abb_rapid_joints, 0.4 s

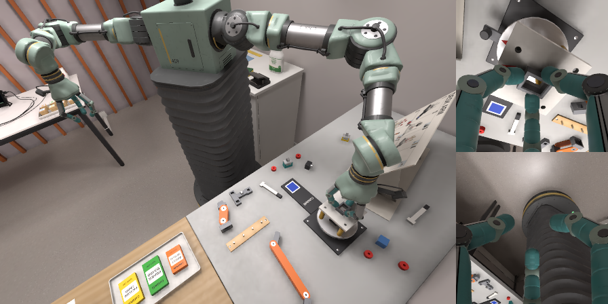R joints 105 67 -100 121 -118 110 18, 397 -334 314, 0 0 -100, -100 0 0, 44, tips 0 -30 146, 26 15 146, -26 15 146. L joints 34 89 -61 83 -107 73 2, 322 643 127, 2 -1 -100, 86 51 2, 24, tips 0 20 146, 15 -9 145, -19 -10 145. Torso joints 439. Base. Camera 708 543 725, -56 -40 -72, -45 88 -14
T_ROB_R: MoveAbsJ [105.4,67.1,-99.8,121.3,-118.5,110.2,18.3], vmax, fine, tool0;
T_ROB_R: g_MoveTo 44.1;
T_ROB_R: Set_thumb [0.0,-29.9,146.3];
T_ROB_R: Set_index [26.0,15.2,146.2];
T_ROB_R: Set_middle [-25.9,15.2,146.2];
T_ROB_L: MoveAbsJ [34.4,89.2,-61.0,82.6,-106.8,73.2,2.3], vmax, fine, tool0;
T_ROB_L: g_MoveTo 23.5;
T_ROB_L: Set_thumb [0.0,20.2,145.8];
T_ROB_L: Set_index [15.4,-8.8,145.1];
T_ROB_L: Set_middle [-18.6,-10.4,145.5];
Set_torso [439.4];
Set_base [0.0,0.0,0.0];

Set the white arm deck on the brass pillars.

T_ROB_R: g_MoveTo 44.2;
T_ROB_R: Set_thumb [0.0,-30.6,145.9];
T_ROB_R: Set_index [26.2,15.5,146.3];
T_ROB_R: Set_middle [-26.2,15.5,146.3];
T_ROB_L: MoveAbsJ [34.0,88.9,-61.2,82.4,-106.7,72.3,2.8], vmax, fine, tool0;
T_ROB_L: g_MoveTo 8.8;
T_ROB_L: Set_thumb [-1.0,1.2,135.8];
T_ROB_L: Set_index [-1.6,2.2,135.1];
T_ROB_L: Set_middle [1.5,6.4,131.5];
Set_base [-0.1,-0.2,0.0];
